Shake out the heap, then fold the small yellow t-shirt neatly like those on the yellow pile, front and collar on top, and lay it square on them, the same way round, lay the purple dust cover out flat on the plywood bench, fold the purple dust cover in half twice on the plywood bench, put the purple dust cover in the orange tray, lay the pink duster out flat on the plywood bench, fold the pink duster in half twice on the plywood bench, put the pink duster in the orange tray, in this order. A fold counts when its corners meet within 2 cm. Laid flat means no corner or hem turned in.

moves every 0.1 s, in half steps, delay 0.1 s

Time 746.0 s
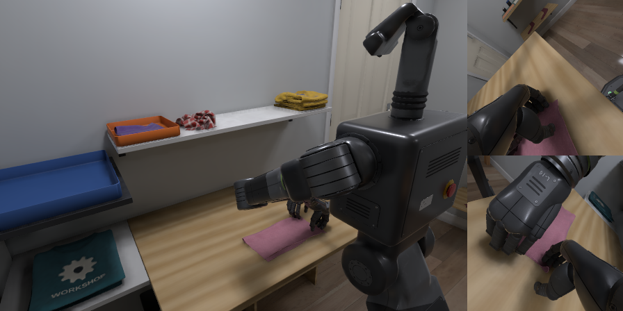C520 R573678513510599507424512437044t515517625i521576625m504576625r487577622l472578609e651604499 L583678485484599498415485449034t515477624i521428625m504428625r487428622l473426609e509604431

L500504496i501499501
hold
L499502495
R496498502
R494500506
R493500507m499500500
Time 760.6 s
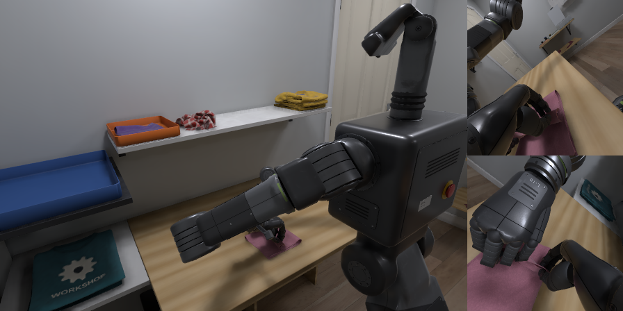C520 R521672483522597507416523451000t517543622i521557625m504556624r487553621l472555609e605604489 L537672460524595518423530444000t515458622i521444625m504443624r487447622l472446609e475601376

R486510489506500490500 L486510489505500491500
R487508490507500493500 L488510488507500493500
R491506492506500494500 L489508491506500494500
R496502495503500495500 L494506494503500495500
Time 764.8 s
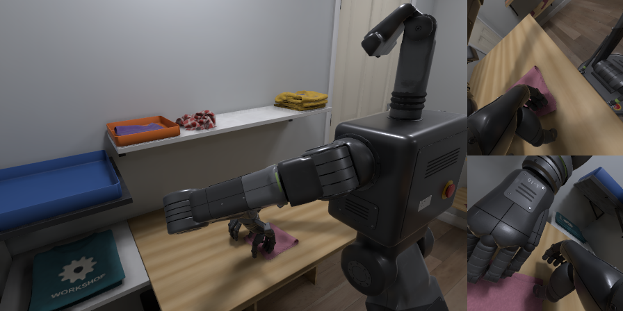C520 R503675472481597483415475453055t515512624i521581626m504581625r487582622l472584610e605615479 L520676448485598489420481443054t515487624i521419625m504419625r487418622l472416610e470588384

hold
L503498499
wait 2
R504482500503504499500 L503488499502500497500t500494500i500505500m500505500r500505500l500503500
R508466502504506498500t500498500i500502500m500502500r500502500l500502500 L504478500504502493500t500491500i500508500m500508500r500508500l500506500e495488490
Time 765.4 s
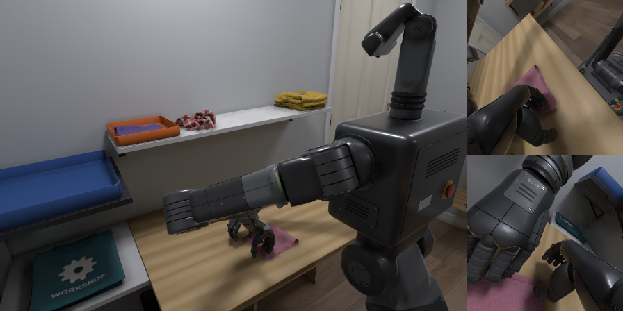C520 R502675471480597483415475454055t515512624i521581626m504581625r487582622l472584610e604615479 L519676448485598489420481443054t515487624i521419625m504419625r487418622l472416610e469588383

R517456510505514496500t500492500i500508500m500508500r500508500l500507499 L508480502508502491500t500488500i500512500m500512500r500512500l500510499e495488490
R528460515506520494500 L512490503509502489500t500489500i500512500m500512500r500512500l500510499
R542464523506522494500 L516496505509502489500t500490500i500512500m500512500r500512500l500511500
R551468531506524494500 L519496507509502489500t500492500i500505500m500505500r500506500l500506500
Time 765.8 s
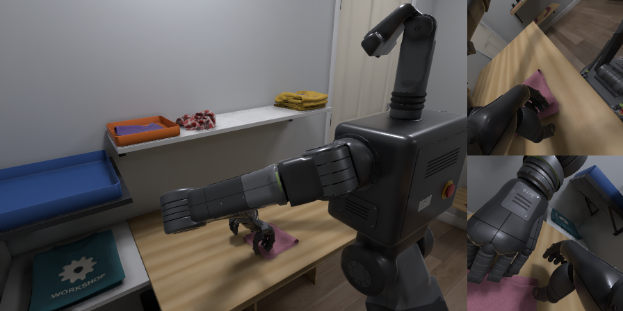C520 R505668473482598489410479461067t515506624i521588626m504588625r487588622l472590609e611612485 L521673448491599494419489443031t515476624i521430626m504431625r487430622l472426609e469586381

R559474538504526493500 L520498505509502489500t500497500i500505500m500504500r500504500l500505500
R563480539504526493500t500497500i500503500m500503500r500503500l500503499 L520500505509500489500t500501500i500501500m500501500l500504500
R559486534504524493500t500496500i500504500m500504500r500504500l500504498 L514502504508500491500t500496498i500505499m500503499
R555490529503524495500 L508502502506502494500t500498500i500501500m500501500
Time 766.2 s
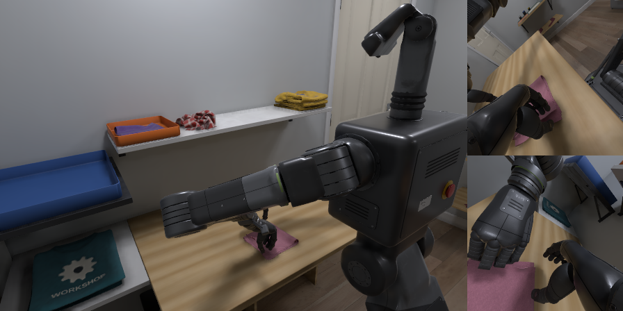C520 R517663481485599496404484476071t515504624i521590626m504590625r487590622l472592608e624610492 L524673450499600500417499444017t515470624i521438626m504437625r487437622l472434609e469588380

R551492528500526496500l500502499e550498510 L503500502505502496500t500495499i500503499m500501499
R550494526500526496500 L504502500503500495500t501492498i500504499m500502499
R551496524499526495500 L504504500503500495500t500501500i500499500m500500501
R553496521499526495500 L504506500502502497500m500499501
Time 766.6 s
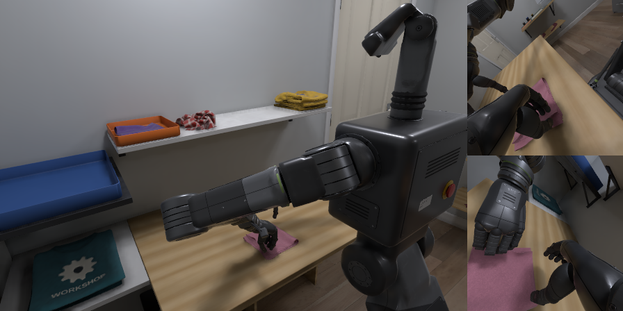C520 R527662487488599499401488494078t515500624i521593626m504593625r487593622l473592608e635610494 L525673451503600504417504444010t515465623i521441625m504439624r487438622l472436609e469589379

R551494520501526494500 L504506500502502497500t499505502m500499501
R548496518501526494500 L503508499502502497500
R538498514500522496500 L503506499504500498500
R528498508499514497500 L501504498
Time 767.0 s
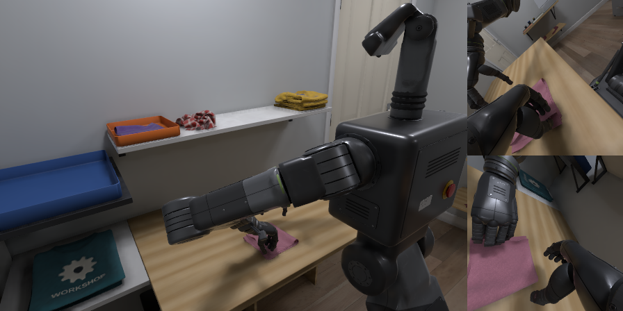C520 R537661491492600501401491513078t515500624i521593626m504593625r487594622l473592608e644612493 L526675451506600505417508445014t515468624i521439625m504438626r487438622l472436609e470591378

R515498502 L501500498501500498500
R506498501500502500500
L503498499
hold
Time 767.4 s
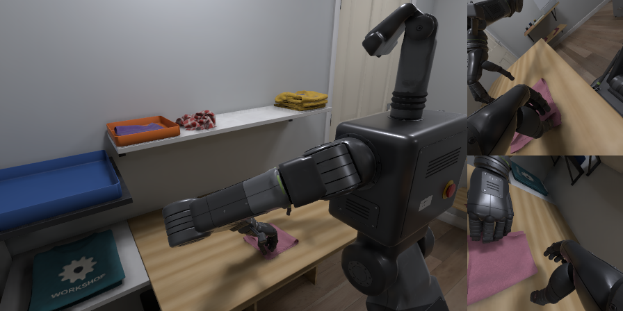C520 R541661493493600501402493519078t515500624i521593626m504593625r487594622l473592608e647613493 L526676451507600507417509445014t515468625i521439625m504439626r487438622l472436609e470591378

hold
hold
L501502498
L501508498
L501512498
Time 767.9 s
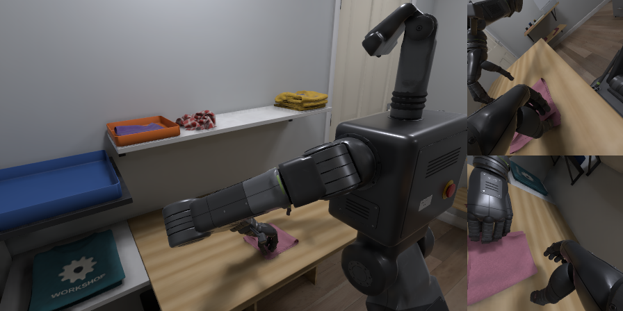C520 R541661493493600501402493519078t515500624i521593626m504593625r487594622l473592608e647613493 L526677451507600506417509445014t515468625i521439625m504439626r487438622l472436609e470591378

L500514500
L500512500
L501510498
hold
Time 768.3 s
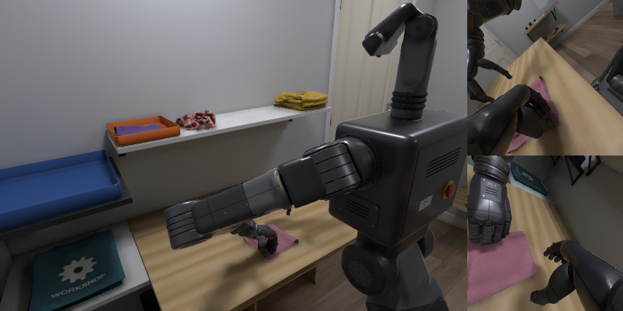C520 R541661493493600501402493519078t515500624i521593626m504593625r487594622l473592608e647613493 L526679451507600506417509445014t515468625i521439625m504439625r487438622l472436609e471593378

L501506498
L501504498
L501502498
hold
hold
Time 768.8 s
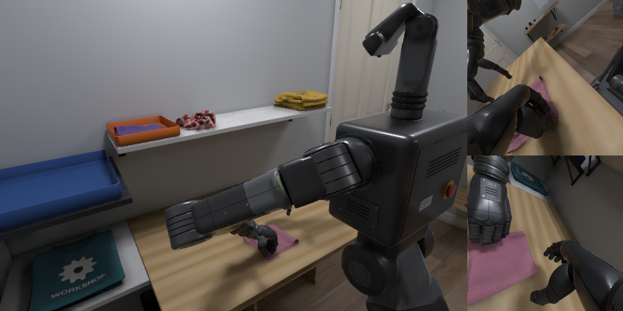C520 R541661493493600501402493519078t515500624i521593626m504593625r487594622l473592608e647613493 L526679451507600507417509445014t515468624i521439625m504439625r487438622l472436609e471593378

L499502497t500494500i500504501m500505500r500506500l500505500
L498502496i500504500
L496502495t500494500i500505500m500506500r500506500l501506500
L494502494t500495499i500507499m500506499r500506500l501506500
L494504494t500494500m500506500r500506500l500505500
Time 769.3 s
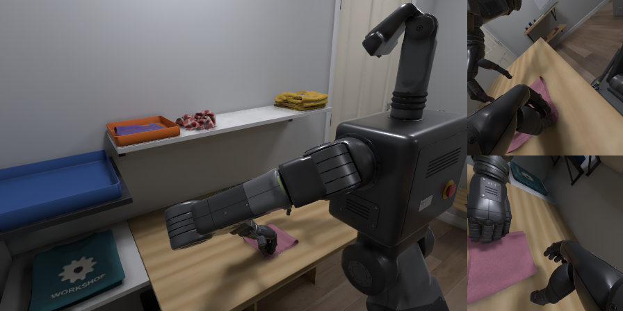C520 R541661493493600501402493519078t515500624i521593626m504593625r487594622l473592608e647613493 L526679451507600507417510445006t515463625i521441626m504443626r487443622l472441609e471593378

L494504494i500507499m500506499r500506500l500505500
L494502494t500494500i500507499m500504499r500506499l500505500
Lt500492499m500501499l500505500
Lt500493499i500505499
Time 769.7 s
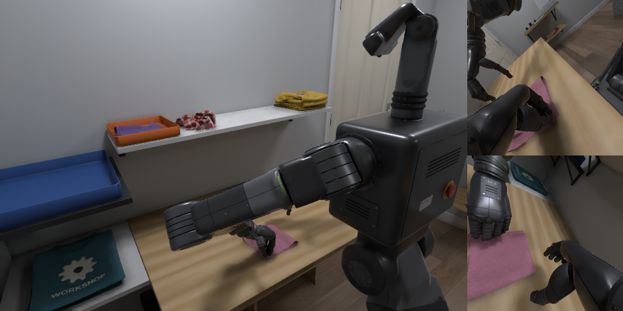C520 R541661493493600501402493519078t515500624i521593626m504593625r487594622l473592608e647613493 L525679450507600507417510445000t515460625i521448626m504446626r487451622l472447609e471593377

Lt501495498i500502499m500503499
Lt501490497i499506498m500506499
Lt502487495i499507497m500507498
Lt502488496
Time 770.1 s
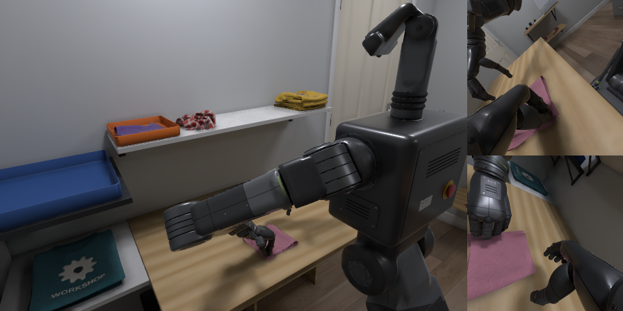C520 R541661493493600501402493519078t515500624i521593626m504593625r487594622l473592608e647613493 L524679450507600507417510445000t514456625i521449626m504448626r487453621l472451609e471593376

Li499508497
hold
L501498498t503487496i499509497
Lt503482494i499511496m501505498
Lt503483493
